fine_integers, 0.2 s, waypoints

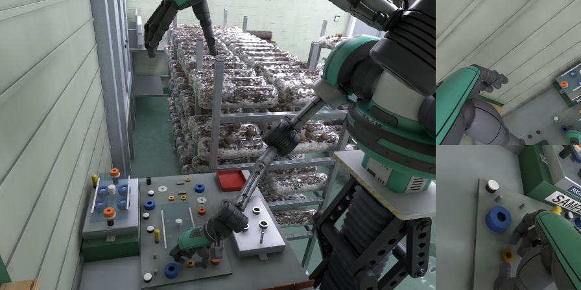R 514 -34 9, 1 1 -100, 91 -42 0, 16, tips 17 25 106, 17 69 108, 6 44 75, -10 40 66, -21 39 60. L 533 -51 604, 0 0 -100, -100 0 0, 96, tips 15 12 123, 21 -106 124, 4 -106 125, -13 -107 122, -28 -104 102. Base. Camera 604 525 720, -22 -85 -48, -97 22 6
51360,-3382,876,-26487,-16855,-117,1641,1723,2478,10630,1727,6879,10790,625,4360,7458,-992,4013,6602,-2147,3904,5950,53294,-5062,60437,22212,-22206,-49,9600,1504,1198,12309,2112,-10565,12424,395,-10619,12530,-1256,-10690,12154,-2812,-10440,10220,0,0,0

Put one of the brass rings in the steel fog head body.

51311,-3373,343,-26318,-16913,-111,1647,1705,2494,10666,1721,6890,10795,623,4315,7447,-1002,4016,6584,-2115,3893,5943,53275,-5085,60466,22220,-22221,-7,9600,1503,1197,12309,2112,-10565,12424,395,-10619,12530,-1256,-10691,12154,-2812,-10440,10220,-54,14,-2
